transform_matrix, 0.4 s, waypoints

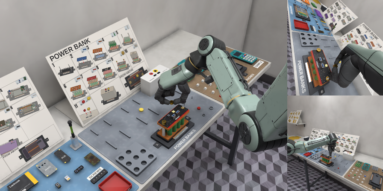R 571 -93 919, 2 0 -100, 65 76 1, 3, tips 23 39 128, 24 69 130, 8 53 78, -13 50 69. Base. Camera -53 497 1665, 62 -46 -64, -62 -79 -3
matrix: -0.757 0.653 0.018 0.571 0.653 0.757 0.000 -0.093 -0.014 0.012 -1.000 0.919; gripper: 0.003; thumb: 0.023 0.039 0.128; index: 0.024 0.069 0.130; middle: 0.008 0.053 0.078; ring: -0.013 0.050 0.069
base: 0.000 0.000 0.000

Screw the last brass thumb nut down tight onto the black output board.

matrix: -0.815 0.579 0.000 0.541 0.579 0.815 0.002 -0.122 0.001 0.002 -1.000 0.927; gripper: 0.000; thumb: 0.023 0.042 0.127; index: 0.024 0.066 0.129
